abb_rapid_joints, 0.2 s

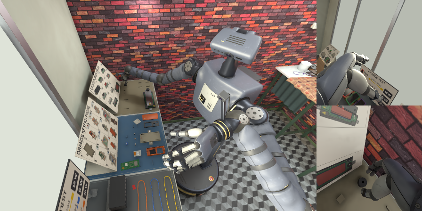R joints 22 42 31 52 -5 -64 42, 419 -787 898, 2 -3 -100, 13 -99 3, 44, tips 15 17 125, 24 76 125, 7 76 125, -10 40 66, -21 39 60. L joints 73 67 -33 143 -142 88 -60, 484 244 1408, 80 -46 -38, -58 -73 -35, 96, tips 15 12 123, 21 -106 124, 4 -106 125, -13 -107 122, -28 -104 102. Torso joints 799. Base. Camera 613 428 1805, -29 -63 -72, -91 40 1
T_ROB_R: MoveAbsJ [22.1,41.8,31.3,52.0,-4.6,-63.8,41.6], vmax, fine, tool0;
T_ROB_R: g_MoveTo 43.6;
T_ROB_R: Set_thumb [14.8,17.3,124.7];
T_ROB_R: Set_index [23.5,76.0,125.3];
T_ROB_R: Set_middle [6.5,75.8,125.3];
T_ROB_R: Set_ring [-9.6,40.3,65.7];
T_ROB_R: Set_little [-21.4,39.3,60.0];
T_ROB_L: MoveAbsJ [73.0,67.4,-33.1,143.5,-141.7,88.5,-59.8], vmax, fine, tool0;
T_ROB_L: g_MoveTo 96.0;
T_ROB_L: Set_thumb [15.0,12.0,123.1];
T_ROB_L: Set_index [21.1,-105.6,124.2];
T_ROB_L: Set_middle [4.0,-106.2,125.3];
T_ROB_L: Set_ring [-12.6,-106.9,121.5];
T_ROB_L: Set_little [-28.1,-104.4,102.2];
Set_torso [798.9];
Set_base [0.0,0.0,0.0];

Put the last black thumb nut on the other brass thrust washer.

T_ROB_R: MoveAbsJ [25.6,42.5,29.5,44.6,-5.1,-60.6,41.3], vmax, fine, tool0;
T_ROB_R: g_MoveTo 43.5;
T_ROB_R: Set_thumb [15.0,17.0,124.7];
T_ROB_R: Set_index [24.1,75.8,125.9];
T_ROB_R: Set_middle [6.3,75.0,125.3];
T_ROB_R: Set_ring [-9.6,40.3,65.2];
T_ROB_R: Set_little [-21.2,39.4,60.0];
T_ROB_L: MoveAbsJ [73.0,67.5,-33.1,143.5,-141.6,88.4,-59.8], vmax, fine, tool0;
